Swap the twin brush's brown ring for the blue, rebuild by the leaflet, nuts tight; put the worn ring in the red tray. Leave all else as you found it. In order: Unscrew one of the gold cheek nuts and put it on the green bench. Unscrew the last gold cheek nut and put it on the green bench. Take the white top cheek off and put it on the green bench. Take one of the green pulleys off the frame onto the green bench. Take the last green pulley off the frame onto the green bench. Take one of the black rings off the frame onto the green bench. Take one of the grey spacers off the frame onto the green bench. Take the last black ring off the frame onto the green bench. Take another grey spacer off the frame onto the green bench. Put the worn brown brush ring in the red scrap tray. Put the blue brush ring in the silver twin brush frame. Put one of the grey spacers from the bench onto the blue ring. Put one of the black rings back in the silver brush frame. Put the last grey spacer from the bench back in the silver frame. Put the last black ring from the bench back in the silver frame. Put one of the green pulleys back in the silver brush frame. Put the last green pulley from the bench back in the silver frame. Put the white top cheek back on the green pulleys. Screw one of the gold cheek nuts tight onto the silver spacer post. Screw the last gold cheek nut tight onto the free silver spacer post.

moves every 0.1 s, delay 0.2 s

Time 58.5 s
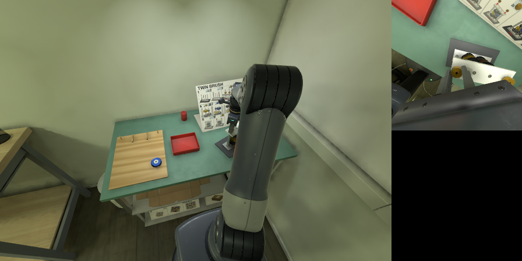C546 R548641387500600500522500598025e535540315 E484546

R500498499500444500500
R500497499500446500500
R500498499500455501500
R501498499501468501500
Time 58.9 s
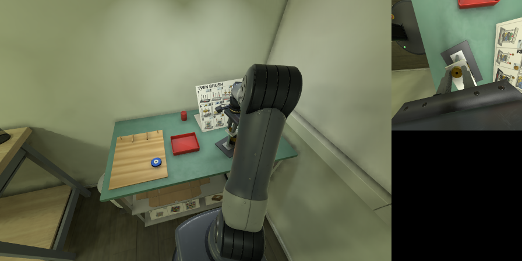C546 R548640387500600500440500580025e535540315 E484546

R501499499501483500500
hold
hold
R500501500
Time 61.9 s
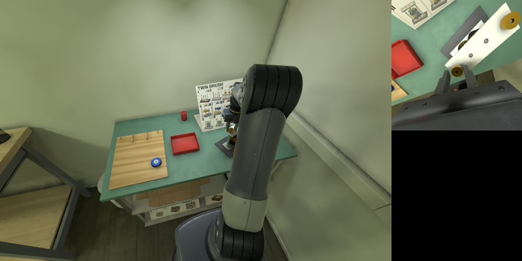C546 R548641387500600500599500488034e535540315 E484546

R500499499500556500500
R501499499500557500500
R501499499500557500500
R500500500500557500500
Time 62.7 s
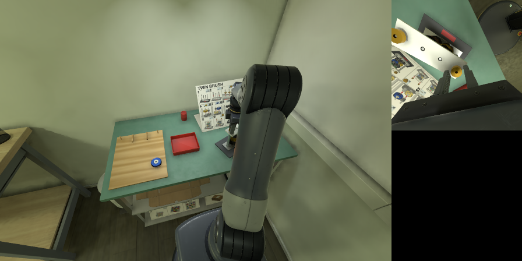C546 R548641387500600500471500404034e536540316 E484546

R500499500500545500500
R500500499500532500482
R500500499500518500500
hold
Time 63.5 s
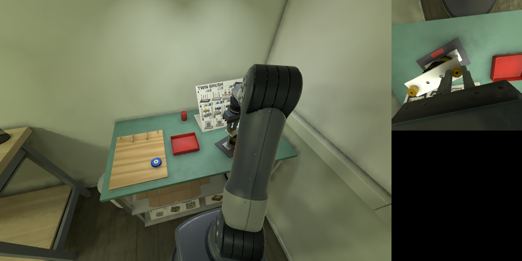C546 R548641387500600500409500459025e535540316 E484546

R500499499500474500500
R500499499500459500500
R500499499501448500500
R500500499500445501500
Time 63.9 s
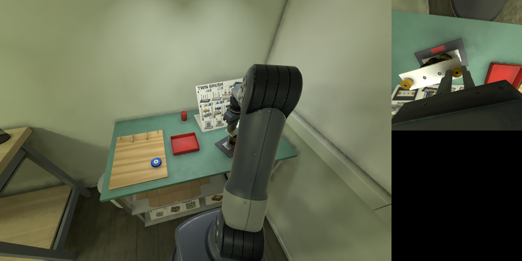C546 R548641387500600500431500428025e535540316 E484546

R500499499500443501500
R500499499500442500500
R499499499500443500500
R499500499500443500500
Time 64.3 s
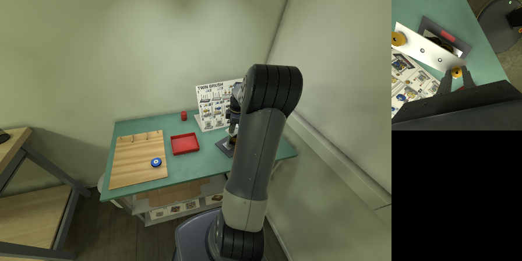C546 R548641387500600501510501400025e535540315 E484546

R500500499500444501500
R500499498499443501500
R500499498499442500500
R499499498500443500500
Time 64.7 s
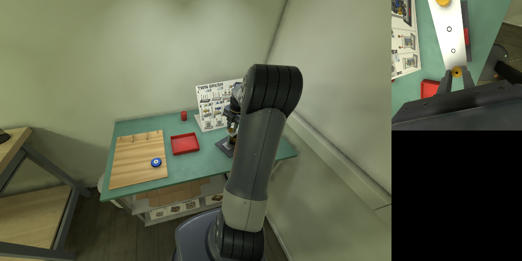C546 R548641387500600500582500443025e535540315 E484546

R500499498500444500500
R500499498500444500500
R500499498500443500500
R500499498499442500500
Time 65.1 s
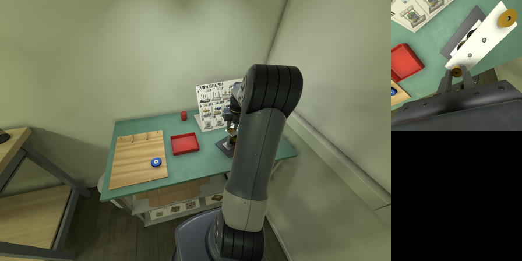C546 R548641387500600501597500526025e535540315 E484546

R500499498499442500500
R500500498500443500500
R500499498500442500500
R501499499500443500500
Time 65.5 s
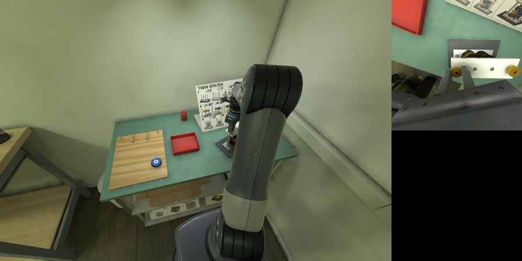C546 R548641387500600500542500591025e535540315 E484546

R501498499500443500500
R500498499500444500500
R500497499500444500500
R500498499500454500500
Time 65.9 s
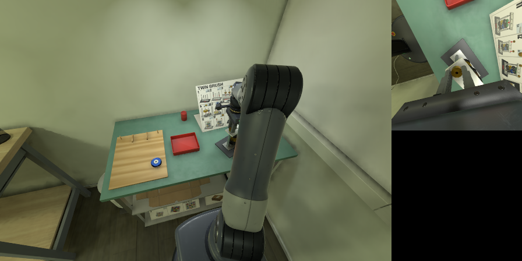C546 R548640387500600500458500591025e535540315 E484546

R501498499500468500500
R500499499500483500500
R500499500500495500500
hold
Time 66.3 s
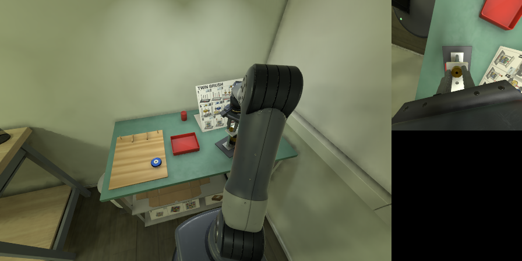C546 R548640387500600500419500558025e535540315 E484546

hold
R500501499
R500503499
hold
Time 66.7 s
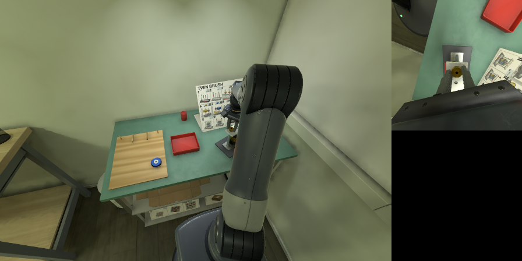C546 R548640387500600500419500558025e535540315 E484546

hold
hold
R500499499500500500515
R500499499500500500509
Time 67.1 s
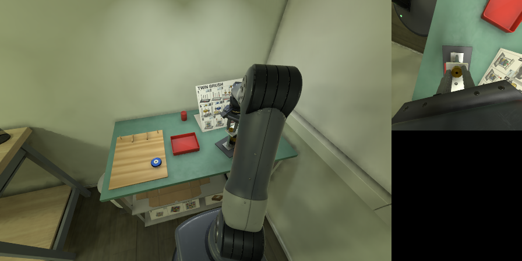C546 R548641387500600500419500558025e535540316 E484546

hold
hold
R501500500501506500500
R501500500501518500500
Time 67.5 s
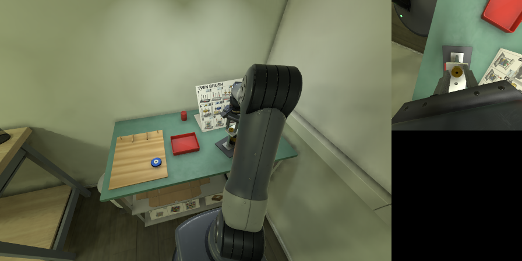C546 R548641387500600500419500558034e535540315 E484546

R500499499500532500500
R500499499500546500500
R500499499500555500500
R500500499500557500500
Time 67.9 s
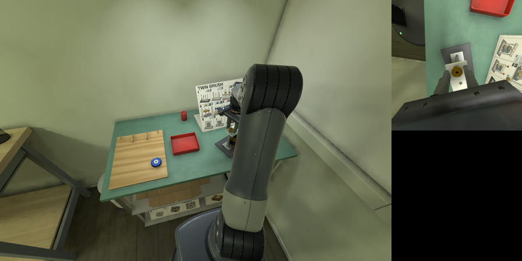C546 R548641387500600500453500588034e535540315 E484546

R500500499500557500500
R500500499500558500500
R500499500500557500500
R500499500500556500500
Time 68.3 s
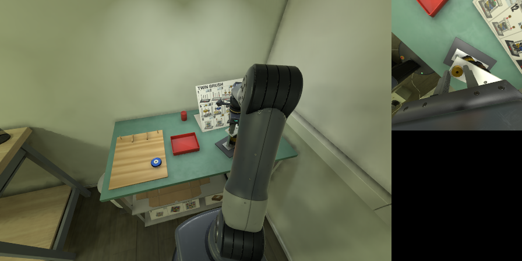C546 R548641387500600500547500588034e535540315 E484546

R500499499500558500500
R500500499500558500500
R500500499500557500500
R500500499500557500500
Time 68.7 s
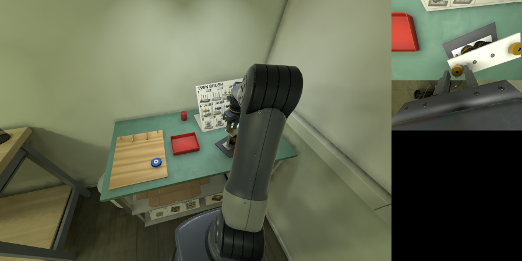C546 R548641387500600500595500531034e535540315 E484546

R501499499500558500500
R501499500500557500500
R500499500500556500500
R500500499500557500500
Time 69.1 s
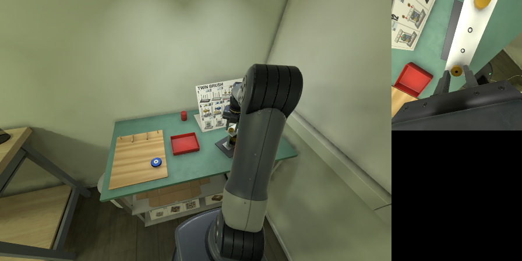C546 R548641387500600500584500446034e535540315 E484546

R500500499500558500500
R500499499500557500500
R500499500500557500500
R500499500500557500500
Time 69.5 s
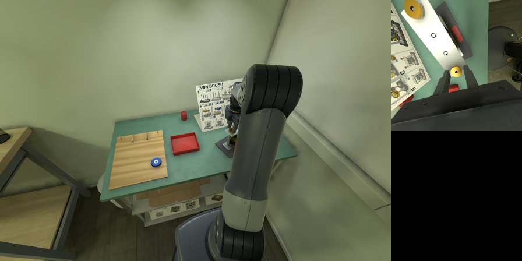C546 R548641387500600500513500401034e535540315 E484546

R500500499500557500500
R500500499500557500500
R500500499500550499500
R501499499500538499500
